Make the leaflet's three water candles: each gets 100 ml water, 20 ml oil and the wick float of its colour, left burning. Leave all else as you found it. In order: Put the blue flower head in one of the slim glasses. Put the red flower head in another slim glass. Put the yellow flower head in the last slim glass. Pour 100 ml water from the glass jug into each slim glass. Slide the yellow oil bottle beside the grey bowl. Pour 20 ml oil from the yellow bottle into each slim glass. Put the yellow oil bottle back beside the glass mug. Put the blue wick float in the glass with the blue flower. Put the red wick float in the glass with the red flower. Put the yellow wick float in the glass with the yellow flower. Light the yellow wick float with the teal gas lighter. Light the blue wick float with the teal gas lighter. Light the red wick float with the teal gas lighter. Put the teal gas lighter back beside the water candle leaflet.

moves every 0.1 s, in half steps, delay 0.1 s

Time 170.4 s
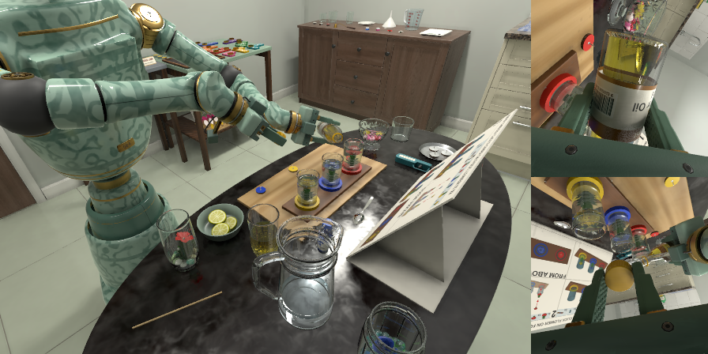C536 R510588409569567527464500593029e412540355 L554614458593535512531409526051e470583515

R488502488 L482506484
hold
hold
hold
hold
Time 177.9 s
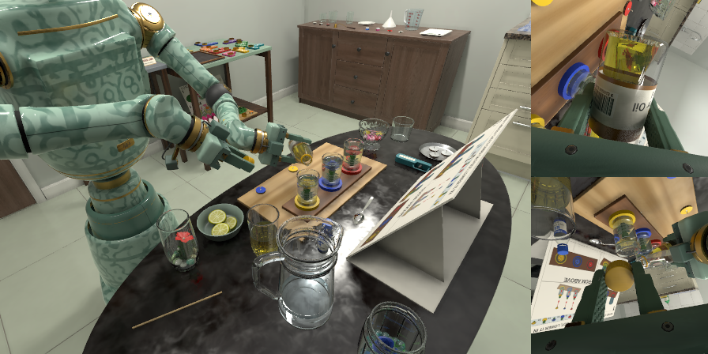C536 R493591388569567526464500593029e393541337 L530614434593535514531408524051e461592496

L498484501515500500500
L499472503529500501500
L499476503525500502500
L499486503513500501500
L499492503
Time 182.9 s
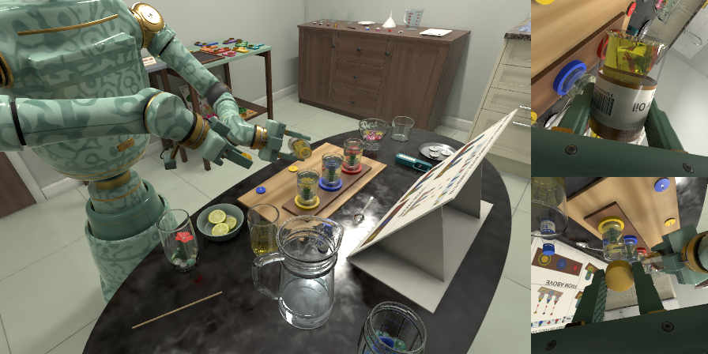C536 R491590390561571536448501586029e394537337 L530613437593535509530412537051e461593502

R475482524489440511500 L499506503464500496500
R475480524487438510500 L499506503464500496500
R474480522487438510500 L496502502464502496500
R474480520484438509500 L494504501464504498500
R473480518483438505500 L484502494465508500500
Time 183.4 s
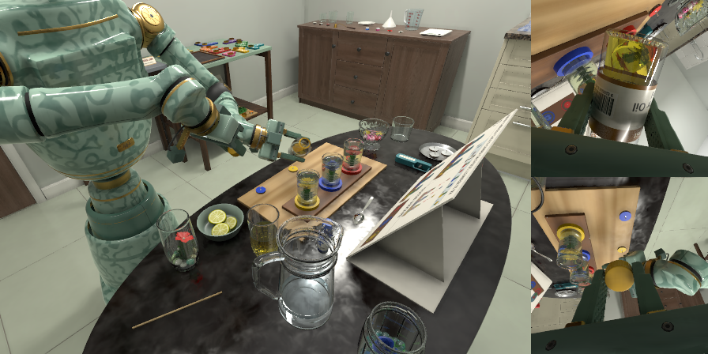C536 R485586396528581552412501547029e401538342 L530615437594533496528429565051e459595509

R474478515482438503500 L473500488466512501500
R476480515481438502500e538474543 L460496478468518503500
R478482514483438501500e534472544 L453494472474522505500
R477482512482438499500 L445492467477528508500
R479482511481440495500 L439492463482530508500
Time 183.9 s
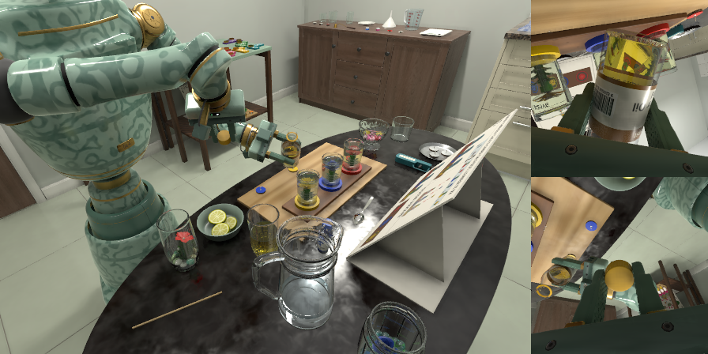C536 R478580400496589545401501489029e411533353 L521615433591532474539453579051e456596518

R479482511482438493500 L433490461482532508500
R481484510483440492500 L434490463483532507500
R481486512485438491500 L433490461483532507500
R483490512487440490500 L433490461482532508500
R483492512488440488500 L433490461482532508500
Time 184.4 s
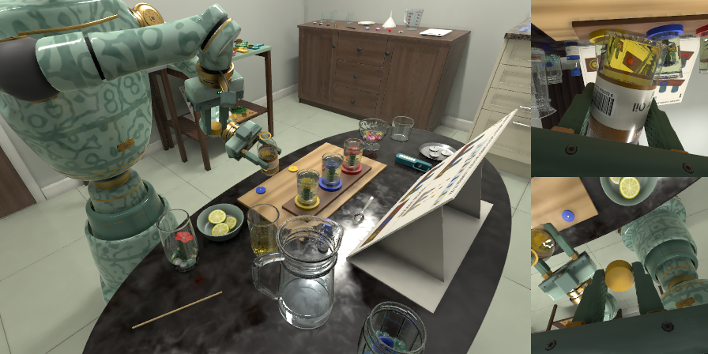C536 R473576403482596522423501436029e416528362 L504613423576532444564470570051e456594525

R485492511489440485500 L432490464483532507500
R486494513493438483500 L432488464482532508500
R488496514496440484500 L432488464482532508500
R488500514496442484500 L430486463482532508500
R488500514496446484500 L432488464483532507500
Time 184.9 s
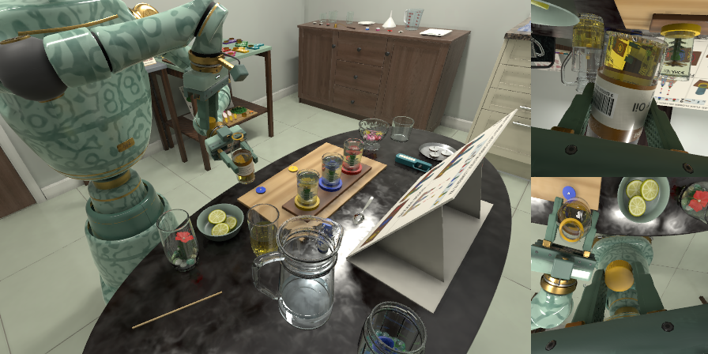C536 R469575406488599504471501404029e417529362 L485610413553525419584487552051e456593529

R491500510499456487500 L437488468483530507500
R493500509501466491500 L443488472485526506500
R494500507501474493500 L456492478489520505500
R496500506499482494500 L470494485493514503500
L484496494496508502500
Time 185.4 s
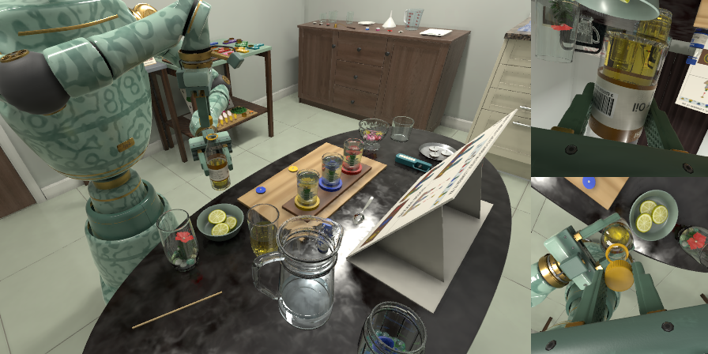C536 R467575409499600500510500401029e416534360 L469608405530515406595499530051e456594528

R498498501500498500500
hold
R498500501
R498500501
R498502501502500495500
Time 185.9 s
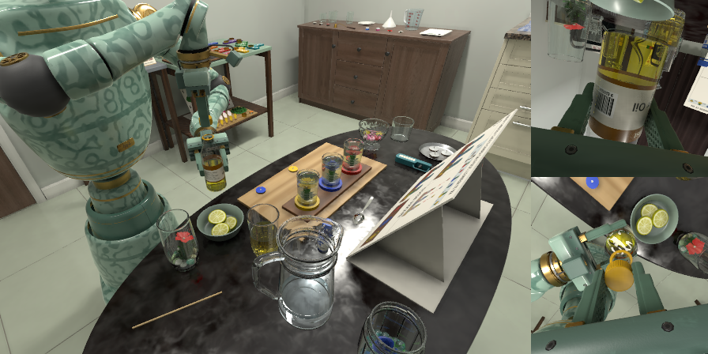C536 R467575409500600500514500401029e416535360 L467607404526514405596500527051e456594528

R497504499502500488500
R495506498502500484500
R495506498502500480500
R495508498504500479500e479524472
R495508498503500481500
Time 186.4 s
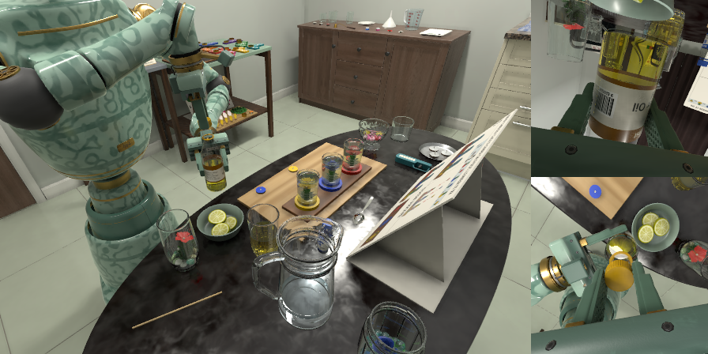C536 R467576409512599501514500401029e413539356 L468607404526514405596500527051e456594528

R496506500502500484500
R497504499502500488500
R498506501
R500508500
R503508501
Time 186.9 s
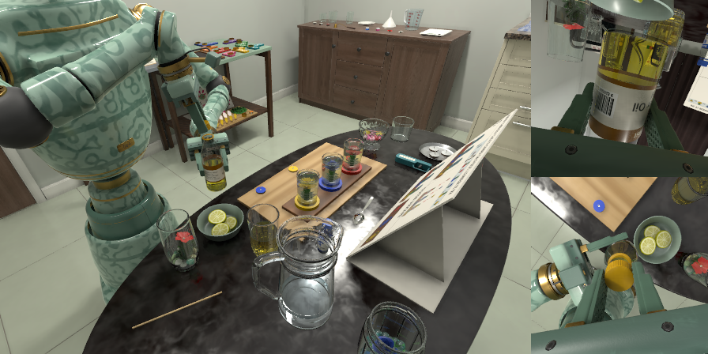C536 R466578409524597503514500401029e409544352 L468607404527514405596500527051e456594528

R507504501499500503500
R505500502498500512500
R503500501498500520500
R501502502498500525500
R500502500496500526500
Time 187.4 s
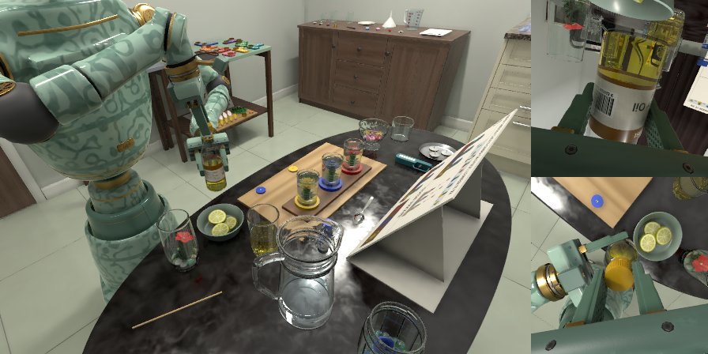C536 R467580409516599502514500401029e412542355 L468607404527514405596500527051e456594528

R497504499495500519500
R494508501497500512500
hold
R498500501501500502500
hold
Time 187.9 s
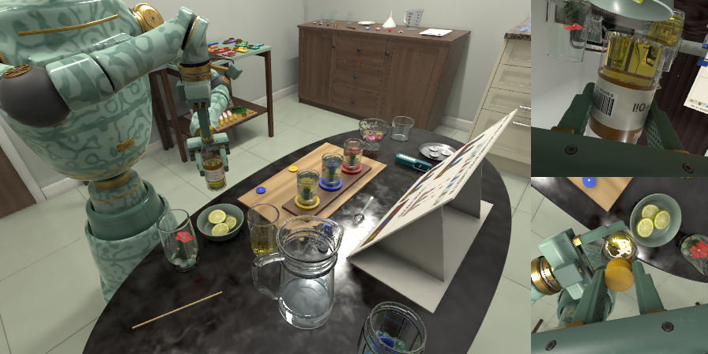C536 R467581409500600500514500401029e415538359 L468607404526514405596500527051e456594528

hold
hold
R498502501
R498504501500508500500
R498502501500542500500
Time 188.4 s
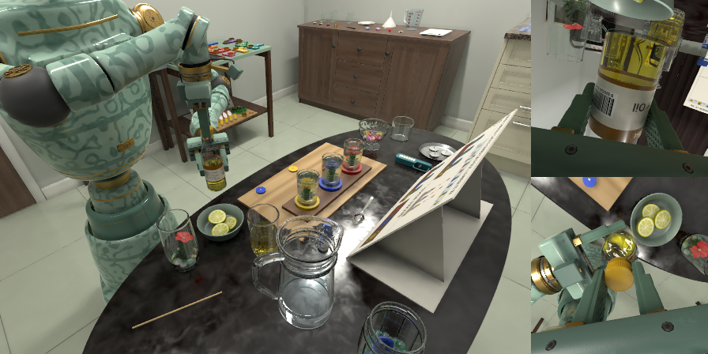C536 R467581409500600500514500401029e415539359 L467607404526514405596500527051e456594528

R497500499500580500500
R498500501500600500500
R498500501499604503500
R498500501499602503500
R498500501498600501500
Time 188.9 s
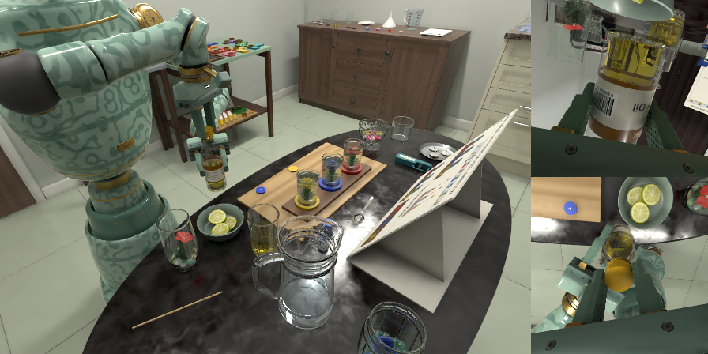C536 R467582409500600500447500415029e415531358 L467608404526514405596500527051e456594528

R497500499498604501500
R497500499500602500500
R498500501500600500500
R498500501499600503500
R498500501499602503500
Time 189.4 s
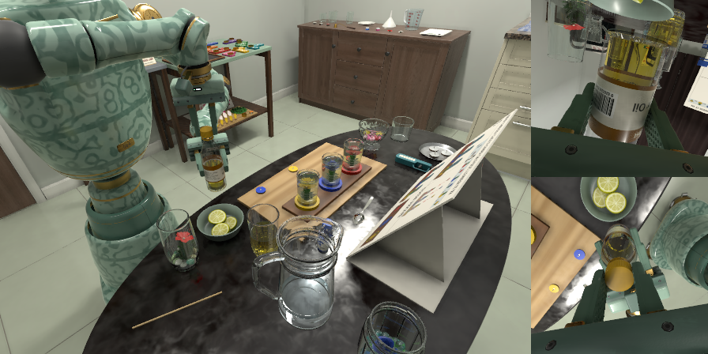C536 R467582409501600501400501495029e413522359 L468607404526514405596500527051e456594528

R498500501498602501500
R497500499498602501500
R497500499499602503500
R498500501499600503500
R498500501499602503500
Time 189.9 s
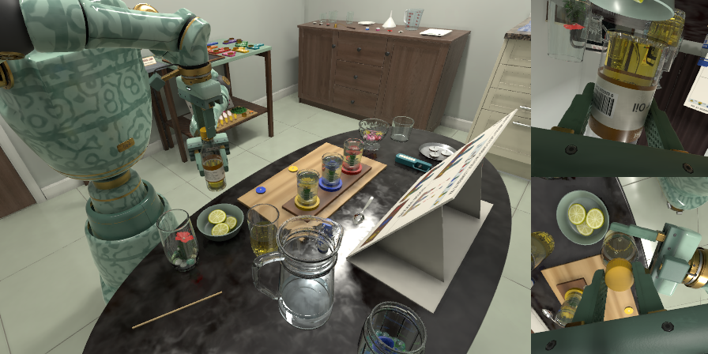C536 R467582409501600500439500579029e413512362 L467607404526514405596500527051e456594528

R498500501498602501500
R497500499498602501500
R497500499501602502500e500476520
R498500501501604502500e502492510
R498498501499600503500e504502505
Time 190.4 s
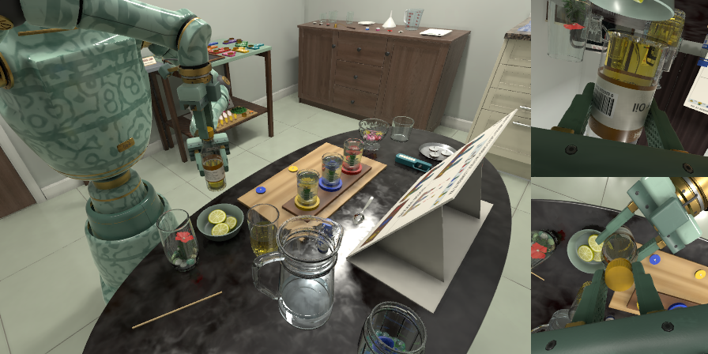C536 R467582409501600500531499595029e412503367 L467607404526514405596500527051e456594528

R498500501499602503500e502500504
R497500499500604500500e502498504
R497500499500598500500
R498498501501578502500
R498498501499558503500
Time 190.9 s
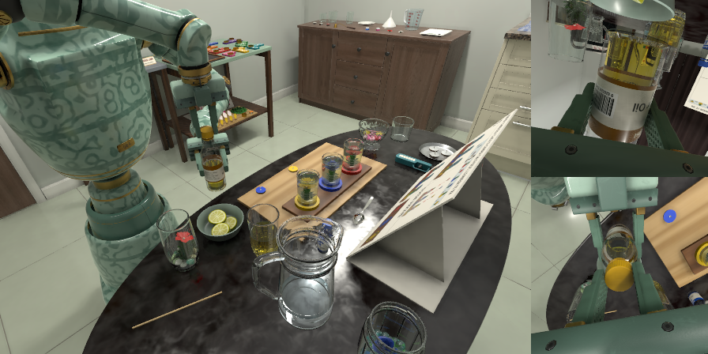C536 R467583409501600500595499532029e412501369 L467607404525514404597500526051e456594528

R498498501500540500500
R500500500500528500500
R500498500501518502500
hold
R498500501500512500500
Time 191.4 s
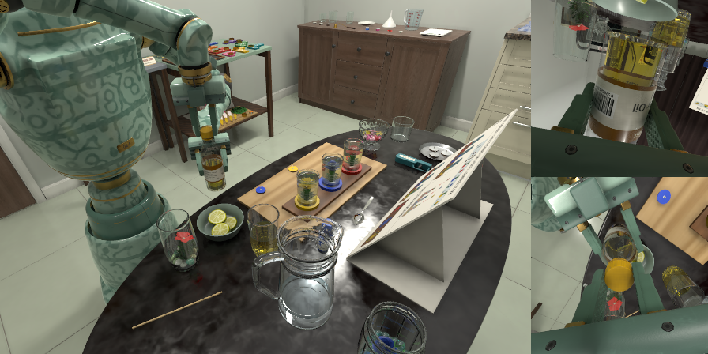C536 R467582409500600500600500504029e411499371 L467607404522514403597501522051e457593529

hold
hold
L503500501500490500539
hold
R500498500
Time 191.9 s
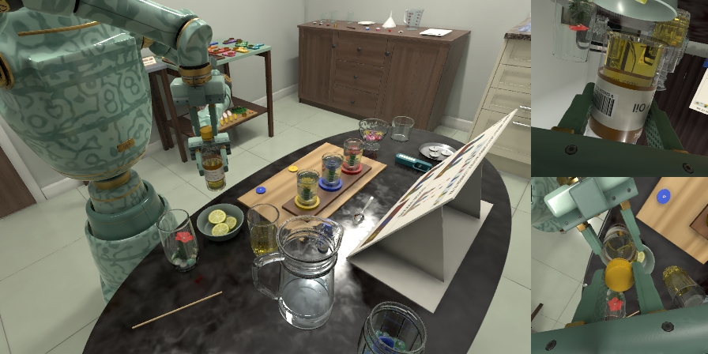C536 R467582409500600500600500503029e411499371 L467607404522514403597500522054e457593529

hold
L498498501
L495496513
L491494530
R498498501 L486492549
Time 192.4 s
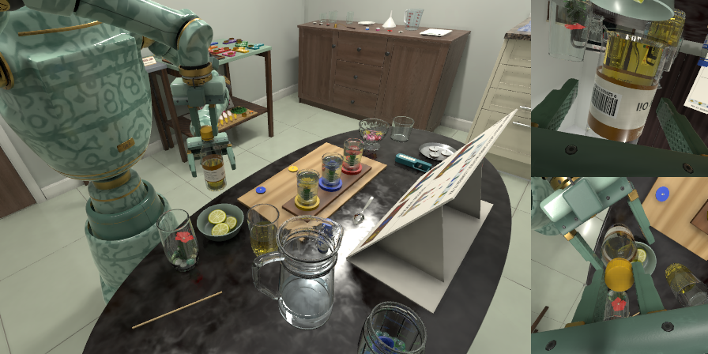C536 R467583409500600500600500498029e411498372 L467607405526514405596500526090e455594529

R496498500 L481490562
R487498495500494500500 L481490562
R475498487500488500500 L482492555
R459500474500480500500 L487492540
R446502460500472500500 L490494528
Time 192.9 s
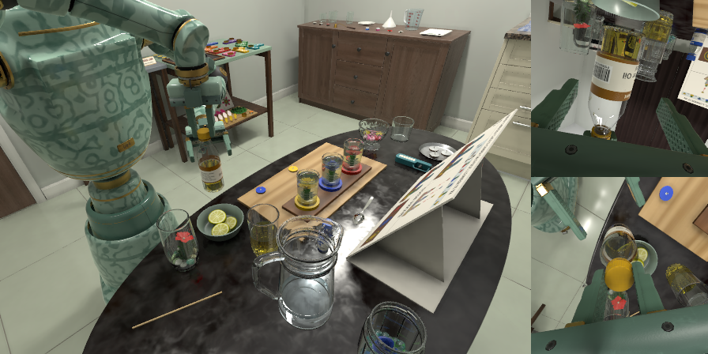C536 R464583407500600500600500503029e410498369 L463605420526514405596500527090e451590544

R437502455500466500500 L503494512498504505500
R434502452499464503500 L513494501497506514503
R434502452499464503500 L525496494500508526500
R436502451501464502500 L535498491504508535500
R441502447501464502500 L542498491511504541500
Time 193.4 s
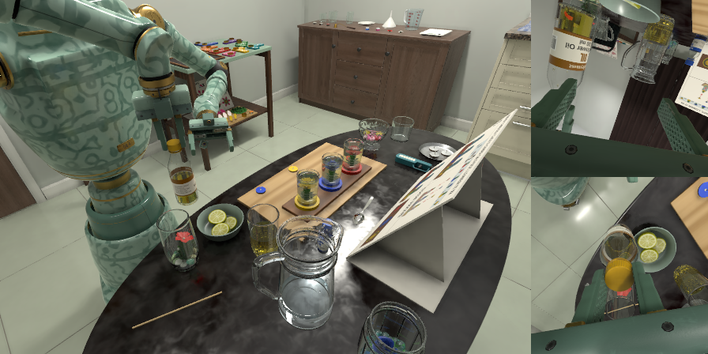C536 R448584396500600500594500533029e398497354 L465604423521516404597511523093e454585548

R446502440500464500500 L548500495517498545500
R454502433500464500500 L551504498525490544500
R461500428500464500500 L550508500529484542500
R469500422499464503500 L549508503531478537500
R477500414498464501500 L545506505532472534500
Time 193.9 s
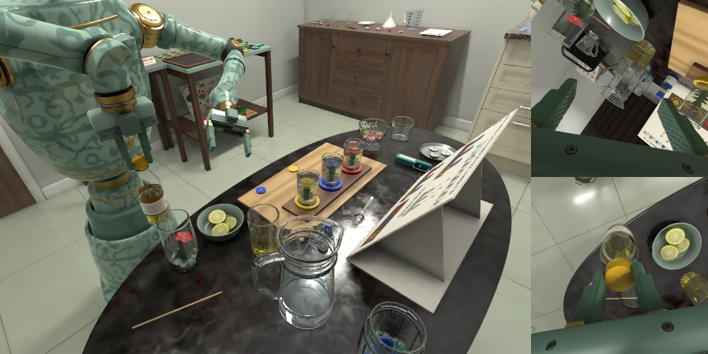C536 R434584379501600501578499563029e380502338 L478605422515540409584543533093e472565542

R487500403500464500500 L544506505531468532500
R496500398500464500500 L542506506529466531500
R504500398500468500500 L538506508527464528500
R511498398497470499500 L536504509526462526500
R516498395497470499500 L536502509524460525500
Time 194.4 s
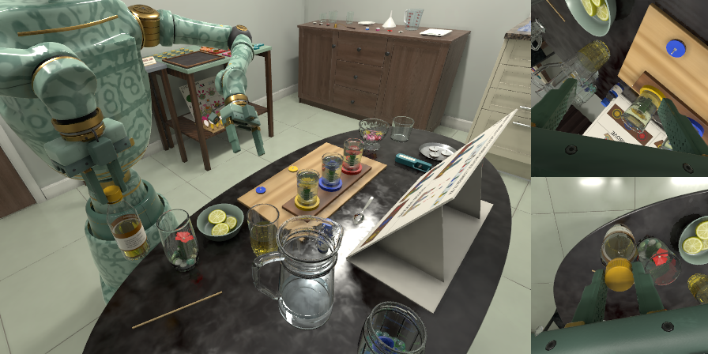C536 R431585352500600501553499585029e365512328 L491607423524568430554550567093e480554532

R518498394500470500500 L537502510523458523503
R519498396500472500500 L535502511520456522500
R520498398497472499500e511514500 L531500511518456521500
R520498398497470499500 L529496512518456521500
R519498396499470498500 L528496510518454521500
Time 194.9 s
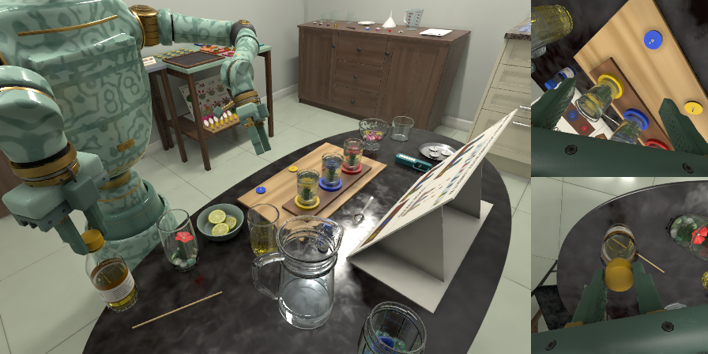C536 R436585324499600501527499596029e364518326 L501608426529585457511542590096e484549521

R520504398499472498500 L528498510515454520500
R518514405497474499500 L526496511512454519500
R514536440497484499500 L524494510512454519500
R508554477497494499500 L522492510510452519500
R504552494497498499500 L521490508509452520500
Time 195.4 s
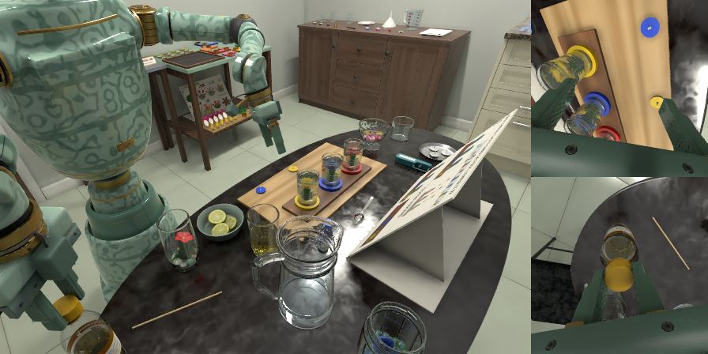C536 R439589299499600501504499600029e373526327 L508607428525595482464527590096e486543509

R504536500 L521492508509454520500
R503526503 L520492507507452521500
R502522504 L516492506505454522500
R499510503 L513490505504460520500
R498502501500500500531 L512490503503466516500
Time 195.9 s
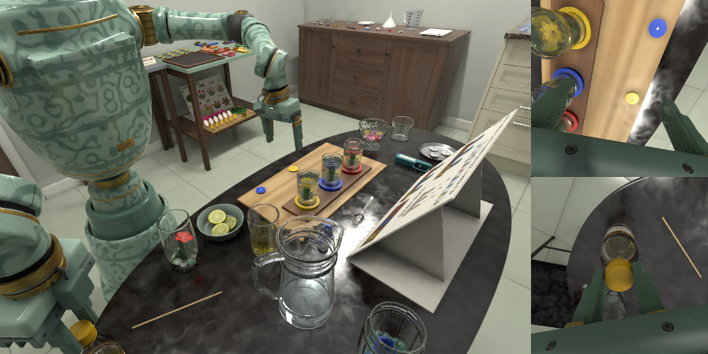C536 R440600298500600500503500600029e375531327 L514605430510599498425509565096e486539499

L508492503501474513500
L505496502499484507500
L503498501499492503500
hold
hold
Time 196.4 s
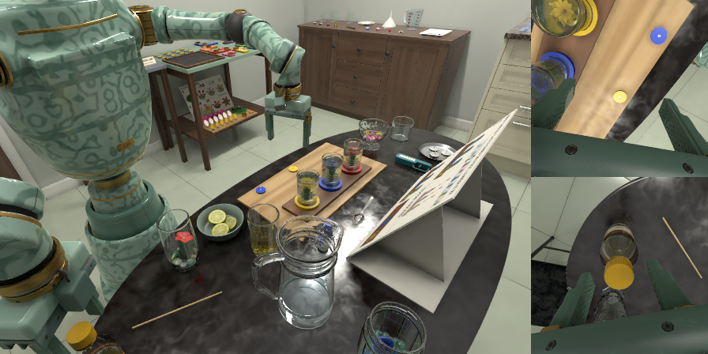C536 R440601298500600500503500600060e375532327 L516604431500600500412500548096e485539496

hold
hold
hold
hold
R499476503
